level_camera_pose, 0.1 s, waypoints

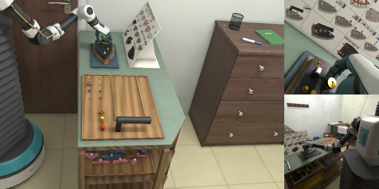R -127 903 1650, 0 100 0, 99 0 12, 28, tips 16 27 124, 23 67 126, 7 72 127, -10 40 66, -21 39 60. Base. Camera 979, 8 61 79, 99 -13 0
R468726662500600500599500512028t500500500i500500500m500500500r500500500l500500500 B500500500

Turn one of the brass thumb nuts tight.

R472726657500600500599500513025m500495499
